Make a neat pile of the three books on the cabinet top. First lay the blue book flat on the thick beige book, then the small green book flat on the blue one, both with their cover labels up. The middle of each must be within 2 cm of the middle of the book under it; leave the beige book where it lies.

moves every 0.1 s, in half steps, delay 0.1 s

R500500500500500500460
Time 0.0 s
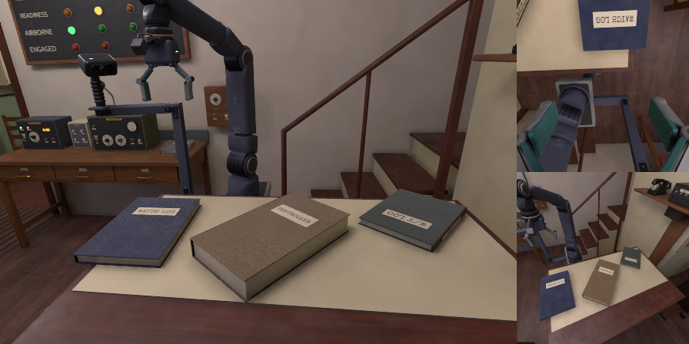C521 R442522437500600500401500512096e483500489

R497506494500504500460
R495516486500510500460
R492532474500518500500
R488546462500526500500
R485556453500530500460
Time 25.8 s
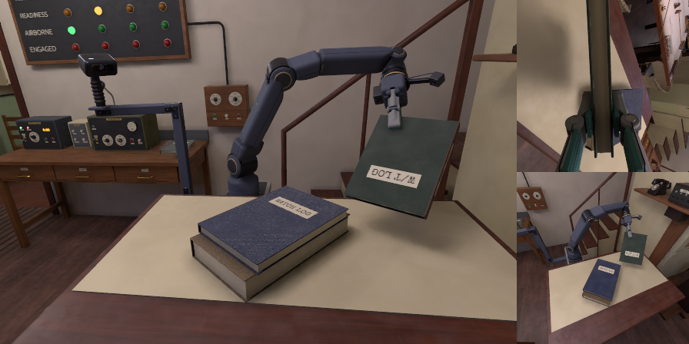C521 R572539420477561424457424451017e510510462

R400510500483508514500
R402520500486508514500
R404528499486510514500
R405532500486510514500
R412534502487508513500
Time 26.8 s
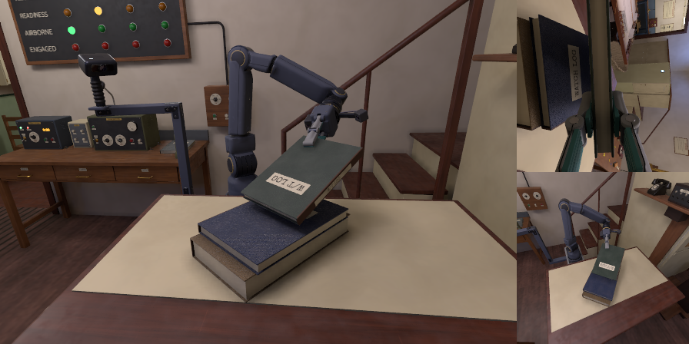C521 R526550419457536417471408475017e485500489

hold
hold
R500508500497500503500
R501516501
R500520503497498503500
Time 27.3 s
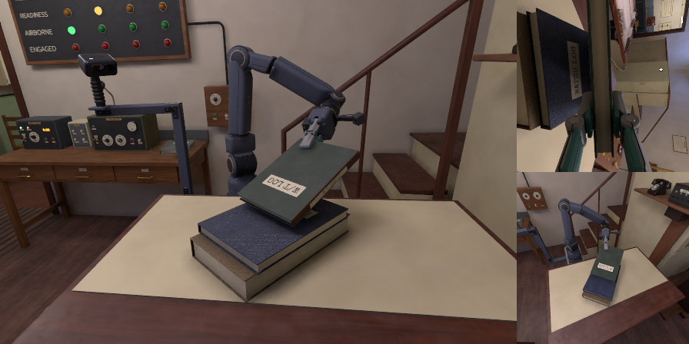C521 R525552419457535417472407476017e485500489

R500524503500498500536
R504532504
R507536507500500500500
R507544504501500499500
R504552501504500493500
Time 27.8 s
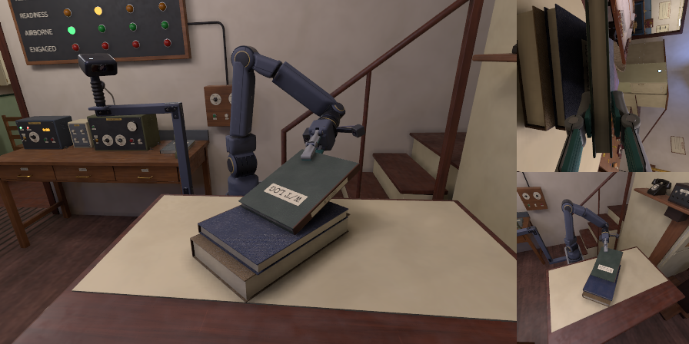C521 R526560421457534416473407476020e488500483

R501548499
R500542497503500497500
R499536499503500497500
R501528501
R511518503500496497500
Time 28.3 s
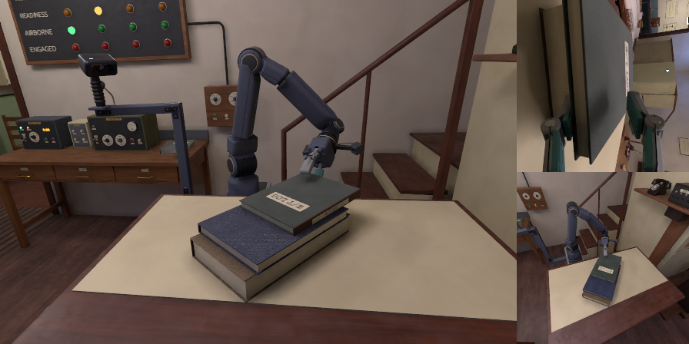C521 R526572420458537417470408474054e493502474

R524510502500492497500
R545506501
R562500501500498500500
R564486499
R554474498
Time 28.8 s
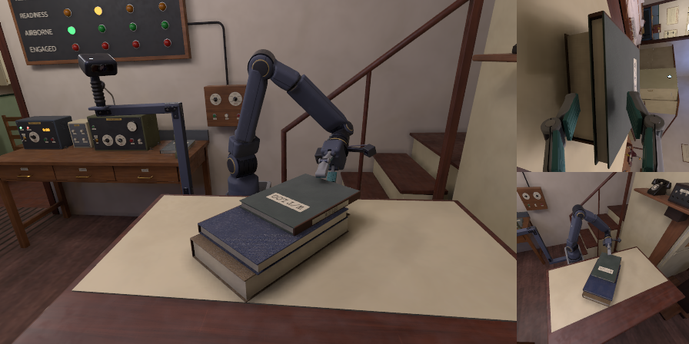C521 R538573421461537416470408473053e500505467

R531464498
R511462500
R500476500
R500492500
hold
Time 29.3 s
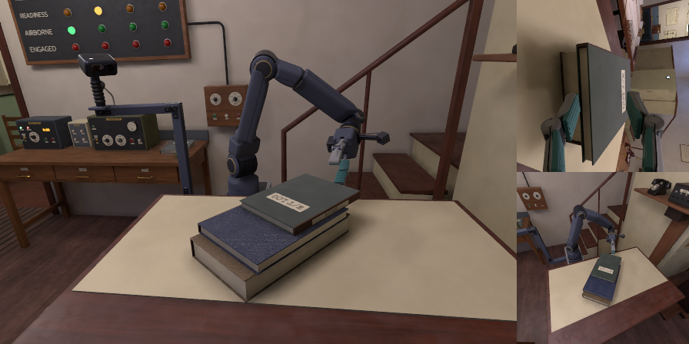C521 R543566421462538416470409473053e502505467

R500500500
R499500499
R490500490
R480500483
R473500478499500499500
R473500476
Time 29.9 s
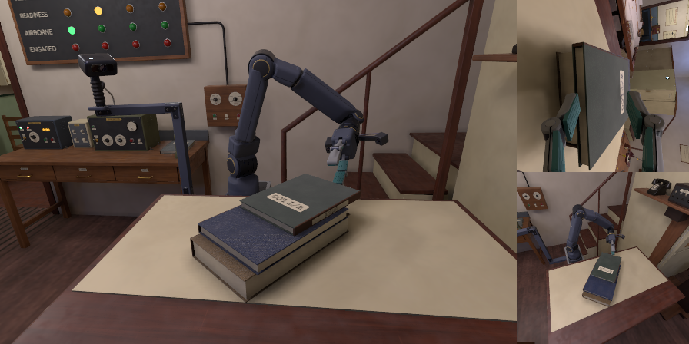C521 R541565419462537416470408473053e500504467

R472500474
R472500474
R469500474
R469500474
R471500476
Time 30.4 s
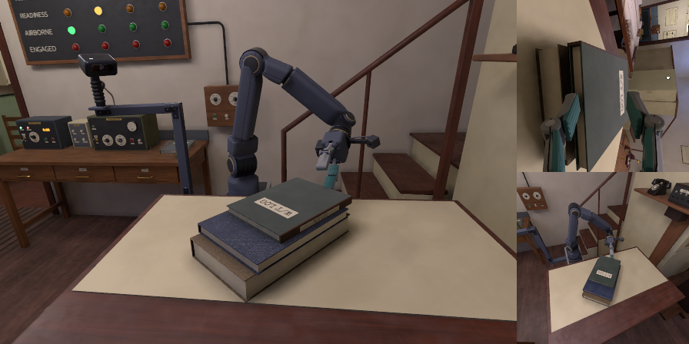C521 R534566412462537415469409474054e494502471

R473500476
R475500477
R478500480
R486500488
hold
